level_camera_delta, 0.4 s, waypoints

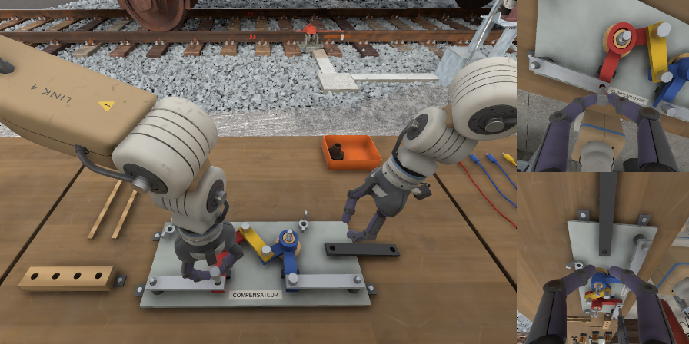R 188 437 279, -29 96 -2, 4 -1 -100, 19, tips 0 -19 146, 0 17 146. L -81 454 191, 0 100 0, 93 0 38, 13, tips 0 14 145, 0 -15 146. Base. Head 0 45. Camera 541, 0 71 71, 100 0 0

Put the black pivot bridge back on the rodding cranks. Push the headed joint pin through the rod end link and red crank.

R527501498500500503520t500490500i500511500 L499500500500500500487t500479489i500531483 B500500500
